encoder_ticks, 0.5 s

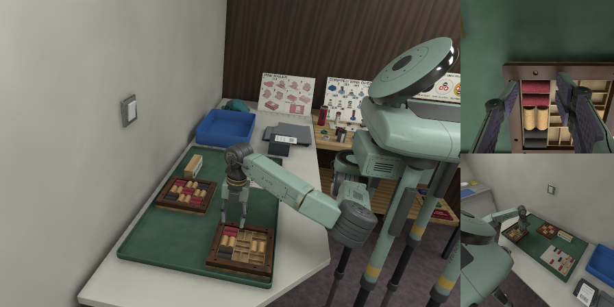R joints -85 103 75 114 72 98 58, 611 184 69, 0 0 -100, -100 0 0, 50. Torso joints 546. Base. Camera 515 989 741, 13 -88 -46, -98 -18 6
1086,3216,2900,3343,2870,3165,2703,50,546,0,0,2048

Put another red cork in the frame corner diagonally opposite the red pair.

1187,3268,2862,3460,2792,3126,2475,50,546,0,0,2048
